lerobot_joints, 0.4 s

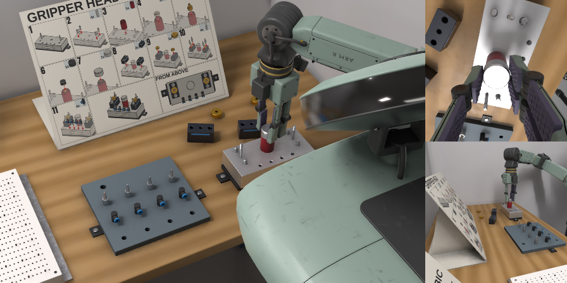R joints 82 111 -77 114 -66 93 111, 620 -147 107, 0 0 -100, -97 -24 0, 30. Torso joints 618. Base. Camera -271 483 1070, 64 -36 -68, -47 -88 3
{"j1.pos": 81.9, "j2.pos": 110.8, "j3.pos": -77.2, "j4.pos": 113.9, "j5.pos": -65.9, "j6.pos": 92.5, "j7.pos": 110.8, "grip.pos": 25, "t1.pos": 618.3, "forward.pos": 0.0, "left.pos": 0.0, "turn_left.pos": 0.0}

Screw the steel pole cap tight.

{"j1.pos": 82.0, "j2.pos": 111.0, "j3.pos": -77.3, "j4.pos": 114.0, "j5.pos": -65.8, "j6.pos": 92.3, "j7.pos": 111.7, "grip.pos": 34, "t1.pos": 618.3, "forward.pos": 0.0, "left.pos": 0.1, "turn_left.pos": 0.0}
